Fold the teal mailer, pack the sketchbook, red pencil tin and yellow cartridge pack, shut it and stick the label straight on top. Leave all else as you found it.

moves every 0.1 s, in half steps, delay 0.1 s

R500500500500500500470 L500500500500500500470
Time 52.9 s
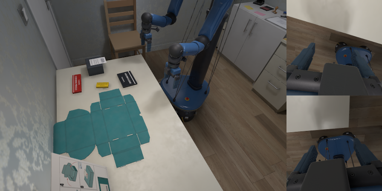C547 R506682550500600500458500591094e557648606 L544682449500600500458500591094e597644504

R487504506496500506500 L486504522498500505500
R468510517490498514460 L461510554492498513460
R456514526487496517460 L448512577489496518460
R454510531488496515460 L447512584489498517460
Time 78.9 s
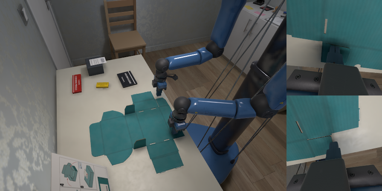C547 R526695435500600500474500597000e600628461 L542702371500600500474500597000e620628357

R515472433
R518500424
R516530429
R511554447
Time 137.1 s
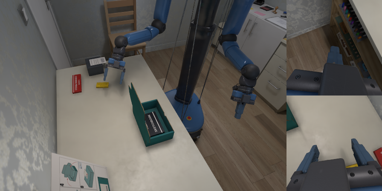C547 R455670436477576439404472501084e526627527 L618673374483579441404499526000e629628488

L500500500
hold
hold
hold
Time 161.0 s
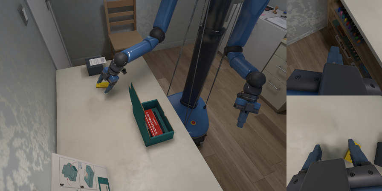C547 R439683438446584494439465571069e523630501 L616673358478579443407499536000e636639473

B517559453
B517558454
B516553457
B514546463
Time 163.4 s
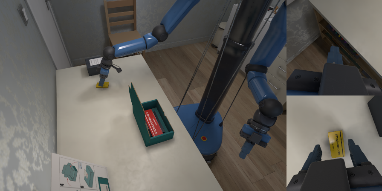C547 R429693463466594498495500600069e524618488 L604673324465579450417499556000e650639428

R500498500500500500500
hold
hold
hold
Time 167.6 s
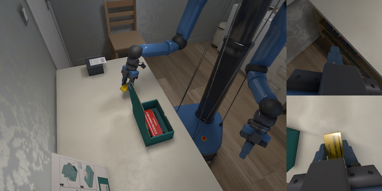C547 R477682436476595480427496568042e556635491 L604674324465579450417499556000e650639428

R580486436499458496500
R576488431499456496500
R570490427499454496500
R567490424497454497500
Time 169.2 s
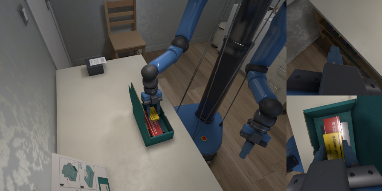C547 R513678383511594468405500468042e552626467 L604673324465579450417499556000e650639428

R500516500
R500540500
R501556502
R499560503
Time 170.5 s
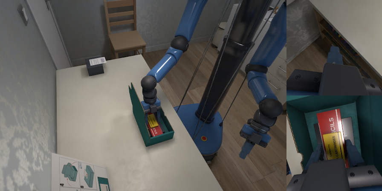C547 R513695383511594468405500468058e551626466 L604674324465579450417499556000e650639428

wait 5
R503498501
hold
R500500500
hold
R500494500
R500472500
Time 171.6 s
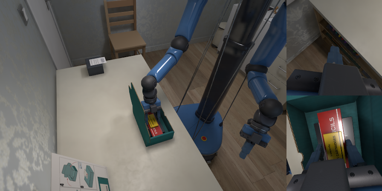C547 R513695383511594468405500468058e552626466 L604674324465579450417499556000e650639428

R500450500
R501440502
R501442502500502500491 L495496504497504499510
R500454511498516501500 L464486517488520496500
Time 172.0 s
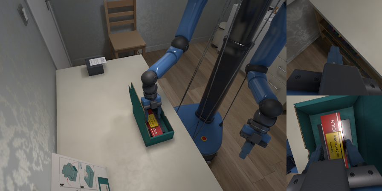C547 R513686383511594468405500468058e552627468 L604674324465579450417499556000e650639428

R499466522498530501481 L428472531476538491519
R494476532497536499500 L414466538469546490500
R489478536495536498491 L413466541467546490529
R484480539497536497500 L412464539466544493500
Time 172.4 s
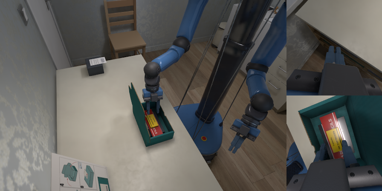C547 R512677388503593464401500490032e557631475 L589668331456572447436517575019e653638431

R478482541496538495491 L412466539466544493512
R475484543496538495500 L412466539466542493500
R473486543498538494491 L412466539464542493510
R469486545497540492500 L413466541464542493500
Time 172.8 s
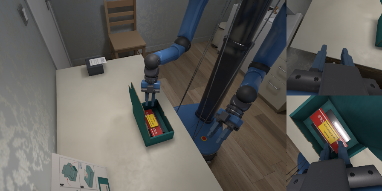C547 R507673398496592461402503519014e560634482 L569660340442561445464541584045e655638430

R465486546497540492494 L413466541463540492509
R463486545499540492500 L413466541463538492500
R462486543499540490495 L414466540463538492503
R459486542499540490500 L414468540463538492500
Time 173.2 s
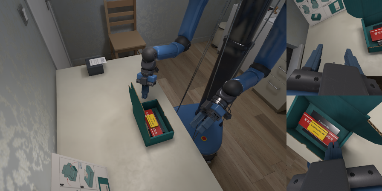C547 R501670407490592462411509545002e560635485 L552654348432551448489563577057e654639427

R458486542500542489500 L413466541463538492500
R455486541500542489500 L413468543463538492500
R454486537500542489500 L415466542463536492500
R453484535500542489500 L415468542463534490500
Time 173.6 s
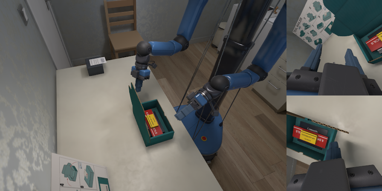C547 R491667416486593465431516570000e557634487 L533647357421542456513582555060e647639422

R452484533500542489500 L413468543463534490500
R452484532502542489500 L416468544463534490500
R454486527502538489500 L423470541464532489500
R470490517502524493500 L452482525478520493500
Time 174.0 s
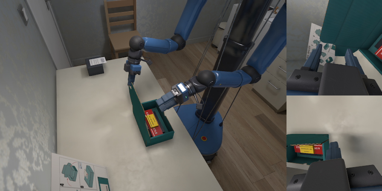C547 R481664424484594471459521589000e552633486 L514639367414538466531592523060e636638417

hold
L503498501
hold
hold
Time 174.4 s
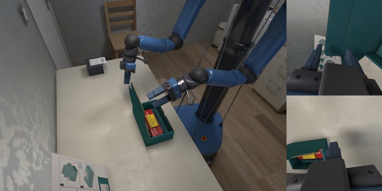C547 R477662426484595473469521593000e549631485 L507637370412537470536593511060e631637416

hold
L449512499
L409524500
R497500499 L433528502
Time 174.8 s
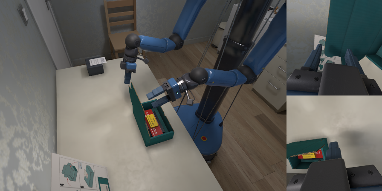C547 R477662426484595473469521593000e549631485 L504638370412537470535593512060e628636415

L482528502
L513516506
L529508509
L539512514
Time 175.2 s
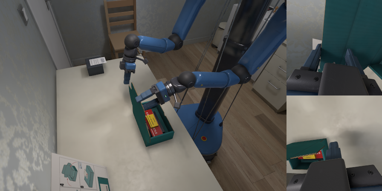C547 R476662426484595473469521593000e549631485 L496643370412537470535593511061e622635414

L543516515
L543522515
L541528513
L536538513
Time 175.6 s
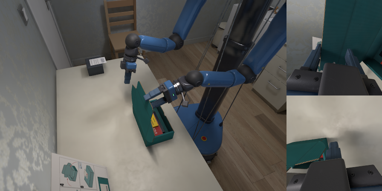C547 R477662426484595473469521593000e549631485 L505644374412536470534593511062e631637417

L531548510
L529560509
L521568505
L502564499
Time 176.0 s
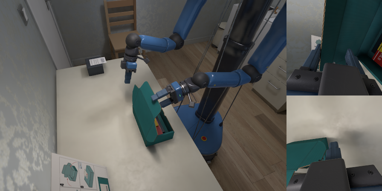C547 R478662426484595473469521593000e549631485 L513649376411534470532594511062e640638420

L485554494
L476552491
L469546490
L469538490
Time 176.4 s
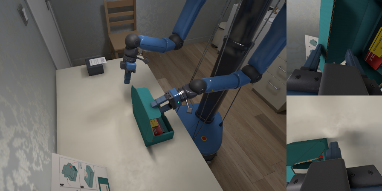C547 R477662426484595473469521593000e549631485 L510660375412536470534593511061e637638419

L469530490
L471526489
L480526492
L517522500
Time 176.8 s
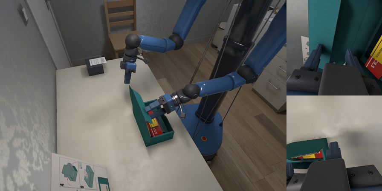C547 R477662426484595473469521593000e549631485 L504665373412536470534593511061e632637417

L558518508
L575502503
L571486490506498498488
L547484471528480495500
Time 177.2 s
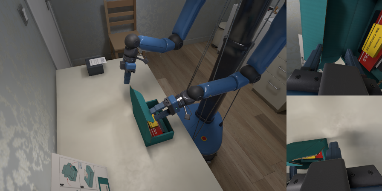C547 R477662426484595473469521593000e549631485 L515667374412537470535593512060e643639420

L524488454550462491476
L513490445563452491500
L511492441570446488475
L515488440572444488500
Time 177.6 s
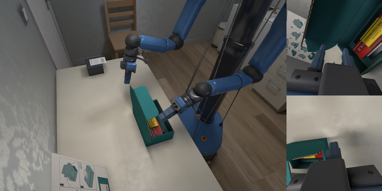C547 R477662426484595473469521593000e549631485 L521665365422552465532581549037e639638419

L518488441572446488488
L518488443572446488500
L516488442572446488493
L512490443572446488500
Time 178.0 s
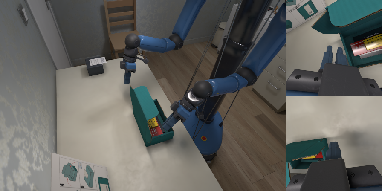C547 R477662426484595473469521593000e549631485 L524662352442577473507538592014e625635409

L505492447570446488495
L482496453556460485500
L453500457538482482500
R501500497 L441502465524494483500
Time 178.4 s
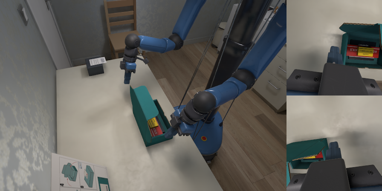C547 R477662425484595473469521593000e549631485 L522661339458591499471488595000e605620387

R499500490 L450504477512498487500
R496500482 L457504487507502491500
R497500480 L458504489506504492500
R498498482 L458502489506502492500
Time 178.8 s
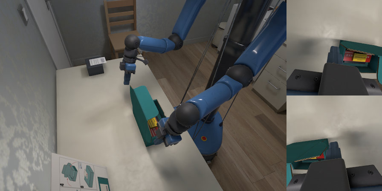C547 R476663423484595473469521593000e548631483 L513662334466594508468481593000e595608380

R499498485 L472502493504502494500
hold
hold
hold
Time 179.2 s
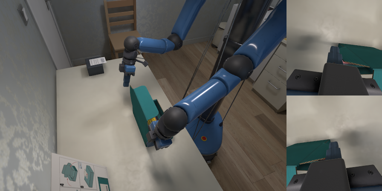C547 R476663420484595473469521593000e547630482 L506663333471595512469479593000e586595375

hold
hold
R514500491 L505500515
R528500484 L512500530500498500500
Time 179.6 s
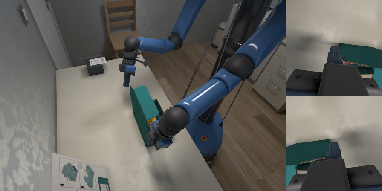C547 R476662420484595473469521593000e547630482 L507662333470595512469479593000e586595375

R530498488 L519500529
R525498493 L518498521
R528498496 L521500523
R537500496 L524502528
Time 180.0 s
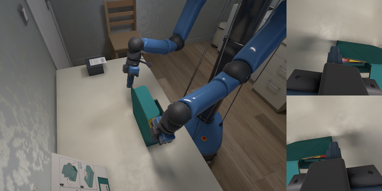C547 R481662418484595474469520593000e550631482 L510662337470595510468480593000e591605380

R544500493 L529502534502502499500
R549500489 L532502542
R547500484496498499500 L525502547504502501500
R543500477493500498500 L517502549507500502500
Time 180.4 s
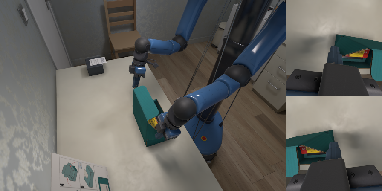C547 R490663418484595474469520593000e556633484 L517663343471595510468480593000e598614385

R535500467493500498500 L506502549507500502500
R527500463492500496500 L499502545510500503500
R519500462490500497500 L491502541510502503500
R511500471490500497500 L489502529507500502500
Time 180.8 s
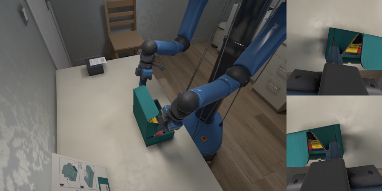C547 R498663411485594469469525592000e559634484 L519663353469594515468475592000e602619390

R496500506497500499500 L500500494503500501500
R478498539504498501500 L508500457496502499500
R460498550508490504500 L499498435491510499500
R446498540507480508500 L481498434492518501500
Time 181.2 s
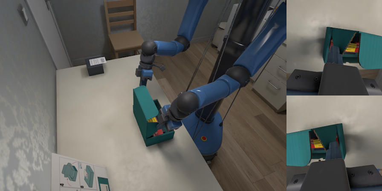C547 R497663412486594468469527591000e559634485 L518663352469594516469474592000e601619389

R439498508503474508500 L457496456493524505500
R442498478500474506500 L443496482496528506500
R463498479499484504500 L458496495498518505500
hold
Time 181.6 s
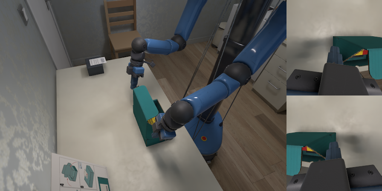C547 R485663414487594467452522585000e551632482 L510663343469594517487478597000e592607381

hold
hold
hold
R509498482 L494498519
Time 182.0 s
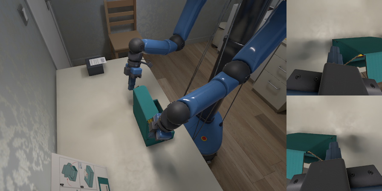C547 R484662414486593467450522584000e550631482 L509662343469593518489478597000e591605380

R513496466500502500500 L489496536501498497500
R517498471498514494500 L497498533505486496500
R519500483495526491500 L505500526509472497500
R518502483493528492500 L503504527509472497500
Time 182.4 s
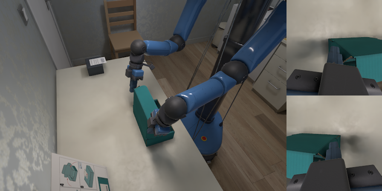C547 R486662408486593467454523586000e551631479 L507662348469594517484477596000e591608383

R512504481493520492500 L498504524510482499500
R510504486496510495500 L497506516506490500500
R509506495 L503508509
R520510502 L517512511502500499500
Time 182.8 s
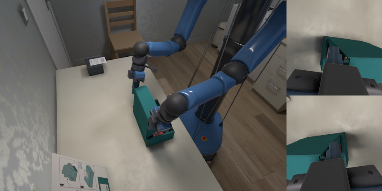C547 R489662406486593466469529591000e552631479 L508662352468593518469472591000e593611386

R532514506 L529516515
R541520507 L538520519
R546526510 L541526520
R548534509 L541534522
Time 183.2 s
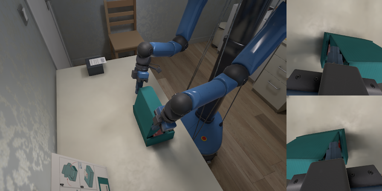C547 R494664408485593466470529591000e556633482 L513664354467593518469472591000e598616389

R548540509 L541540522
R543546508 L538548519
R538550506 L534552518
R529552505 L526554514
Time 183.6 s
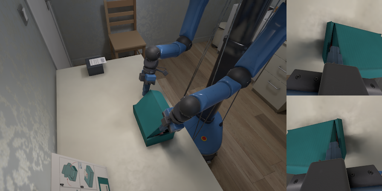C547 R503672411485593466470528591000e564636489 L523672357467593518468472591000e607623393

R522550503 L519552512
R515544499 L511544509
R509532501 L506532506
R503514508 L506514494
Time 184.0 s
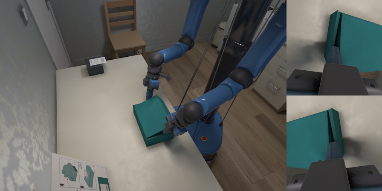C547 R508682412485593466470528591000e568637493 L527682359468593518468472591000e611626395

R495500517497498497500 L511496482500506500522
R492496513485496488500 L513464466489532500500
R491496505474496479500 L517438458477562500533
R490496501469494477500 L515438469472576499500
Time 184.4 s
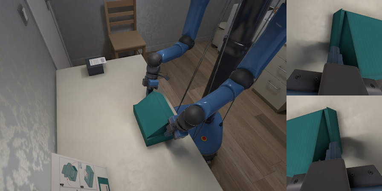C547 R507684414492591459470537588000e568638495 L530679353471594518485477596005e609624392

R492498501469494477500 L511452490470580498533
R498504494480496486500 L509460501468582499500
R502510489 L508460504468582499510
R505516490 L504462511470582498500
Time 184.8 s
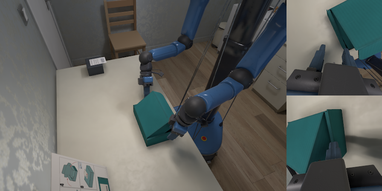C547 R506684414505582443473556578000e567638496 L532669351479597511537497593045e608624392

R503518497 L501468521470582498500
L494476532470582498500
L487482536470576498500
R500510500 L489490523483546500500
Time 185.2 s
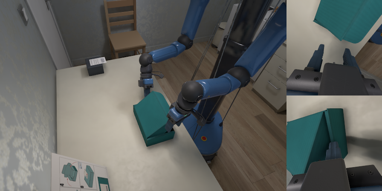C547 R506686413505582442473557578000e566637496 L532662356484599499584514552051e607625397

L496498506496516499500
hold
hold
hold
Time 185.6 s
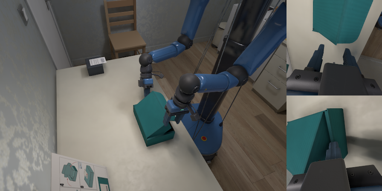C547 R506686413505581442473557578000e566637496 L531661359483598494593518531051e607626399

L498500501
hold
L496500499
hold
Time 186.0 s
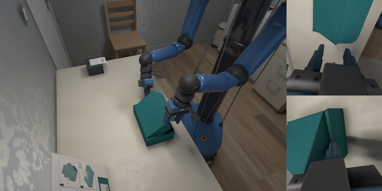C547 R506686413505581442473557578000e566638496 L531661359483598495593517532051e607626399

L497502499
hold
hold
L487504543
L475506587
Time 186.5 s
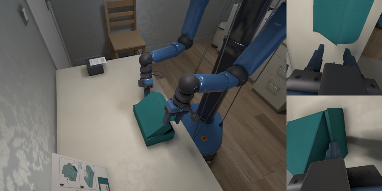C547 R506686413505581442473557578000e566638496 L531661359483598495593517532051e607626399

L468504604
L465506595
L472526554501500497500
L479546512
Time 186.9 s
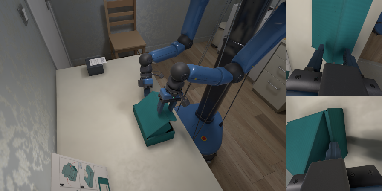C547 R506686413505581442473557578000e566638496 L524662379483598494593518532051e606627408

L483546493
L485536493
L492524494
L499520498499500503500
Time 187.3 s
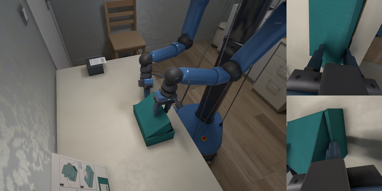C547 R506686413505582442473557578000e566638496 L521671381485599495594516532051e604626408

L506520500
L509520501499500503500
L504514501
hold
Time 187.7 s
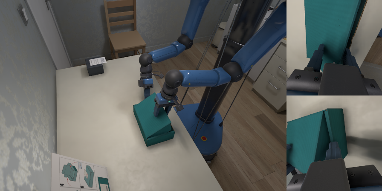C547 R506686413505582442473557578000e566638496 L522674381484599494593517532051e607628409

hold
L504516501499500503500
L509526501498500507500
L509526501499500503500
